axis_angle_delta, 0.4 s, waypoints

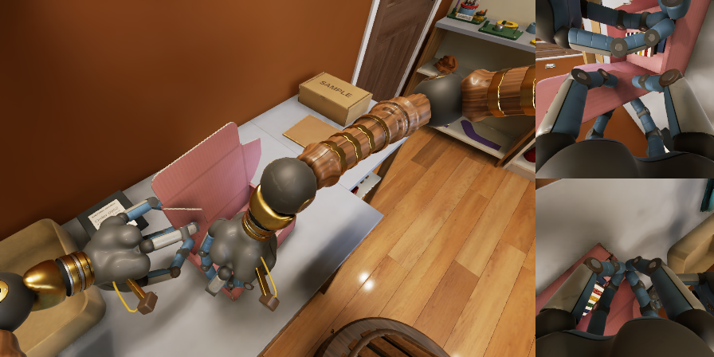R 572 179 99, 22 46 -86, 91 23 36, 6, tips 0 -11 176, 15 0 179, 0 15 179, -15 0 179. L 689 173 149, 5 -85 -53, -73 33 -60, 45, tips 0 32 178, 32 2 175, -1 -33 176, -31 -1 177. Base. Camera 379 229 623, 44 -46 -77, -73 -68 -1

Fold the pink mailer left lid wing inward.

right position: -0.1 0.1 -1.6; rotation: -0.93 0.36 -0.02 0.7; gripper: 4.6; thumb: 0.0 -4.0 1.4; index: 0.0 0.0 0.0; middle: 0.0 0.0 0.0; ring: 0.0 0.0 0.0
left position: -0.3 1.4 -0.5; rotation: -0.79 0.17 0.59 0.1; gripper: 7.4; thumb: 0.0 1.4 0.1; index: 3.8 -0.4 0.2; middle: 0.1 -1.4 0.3; ring: -1.6 0.1 0.2
base: 0.0 0.0 0.0
